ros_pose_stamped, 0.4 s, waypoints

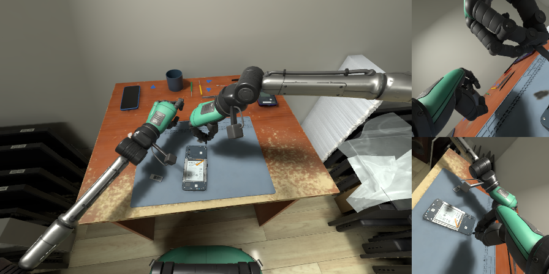R 459 2 844, 7 -8 -99, 19 98 -6, 0, tips 13 38 125, 21 48 122, 4 54 123, -9 33 67, -19 34 62. L 582 95 825, 73 -26 -63, -52 38 -76, 10, tips 17 -29 107, 18 -65 108, 6 -43 74, -10 -40 66, -21 -40 60. Base. Head 0 44. Camera 148 0 1258, 60 0 -80, 0 -100 0
right_pose: {position: {x: 0.4591, y: 0.0023, z: 0.8439}, orientation: {x: 0.093, y: 0.994, z: -0.036, w: 0.038}}
right_gripper: {position: 0.0000}
right_thumb: {thumb_x: 0.0129, thumb_y: 0.0381, thumb_z: 0.1245}
right_index: {index_x: 0.0206, index_y: 0.0481, index_z: 0.1225}
right_middle: {middle_x: 0.0041, middle_y: 0.0538, middle_z: 0.1226}
right_ring: {ring_x: -0.0088, ring_y: 0.0326, ring_z: 0.0672}
right_little: {little_x: -0.0193, little_y: 0.0341, little_z: 0.0624}
left_pose: {position: {x: 0.5823, y: 0.0946, z: 0.8248}, orientation: {x: -0.450, y: 0.783, z: -0.326, w: 0.279}}
left_gripper: {position: 0.0104}
left_thumb: {thumb_x: 0.0173, thumb_y: -0.0289, thumb_z: 0.1066}
left_index: {index_x: 0.0177, index_y: -0.0654, index_z: 0.1081}
left_middle: {middle_x: 0.0059, middle_y: -0.0432, middle_z: 0.0739}
left_ring: {ring_x: -0.0097, ring_y: -0.0399, ring_z: 0.0658}
left_little: {little_x: -0.0209, little_y: -0.0395, little_z: 0.0595}
base: {forward: 0.0000, left: 0.0000, turn_left: 0.000}
head: {pan: 0.003, tilt: 0.766}

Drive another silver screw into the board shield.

right_pose: {position: {x: 0.4592, y: 0.0029, z: 0.8427}, orientation: {x: 0.134, y: 0.990, z: -0.037, w: 0.035}}
right_gripper: {position: 0.0004}
right_thumb: {thumb_x: 0.0110, thumb_y: 0.0461, thumb_z: 0.1217}
right_index: {index_x: 0.0203, index_y: 0.0466, index_z: 0.1220}
right_middle: {middle_x: 0.0047, middle_y: 0.0490, middle_z: 0.1203}
right_ring: {ring_x: -0.0090, ring_y: 0.0326, ring_z: 0.0668}
right_little: {little_x: -0.0183, little_y: 0.0342, little_z: 0.0626}
left_pose: {position: {x: 0.5824, y: 0.0945, z: 0.8242}, orientation: {x: -0.450, y: 0.784, z: -0.326, w: 0.279}}
left_gripper: {position: 0.0103}
left_thumb: {thumb_x: 0.0173, thumb_y: -0.0284, thumb_z: 0.1068}
left_index: {index_x: 0.0178, index_y: -0.0647, index_z: 0.1080}
left_middle: {middle_x: 0.0058, middle_y: -0.0433, middle_z: 0.0741}
left_ring: {ring_x: -0.0097, ring_y: -0.0403, ring_z: 0.0651}
left_little: {little_x: -0.0207, little_y: -0.0395, little_z: 0.0597}
base: {forward: 0.0000, left: 0.0001, turn_left: 0.000}
head: {pan: 0.004, tilt: 0.766}
